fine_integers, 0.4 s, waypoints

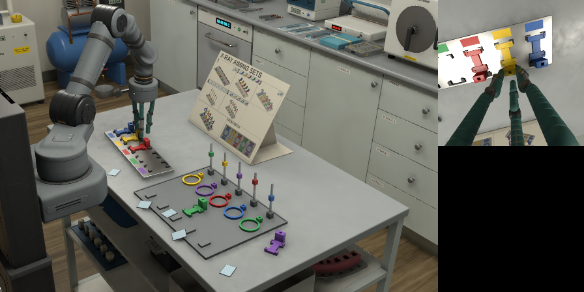R 483 325 45, -2 9 -100, -39 92 9, 30. Base. Camera -405 -1285 951, 54 70 -47, 80 -60 2
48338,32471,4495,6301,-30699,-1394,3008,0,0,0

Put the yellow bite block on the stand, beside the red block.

48428,32651,4222,6178,-30886,-49,2099,-6,-8,2
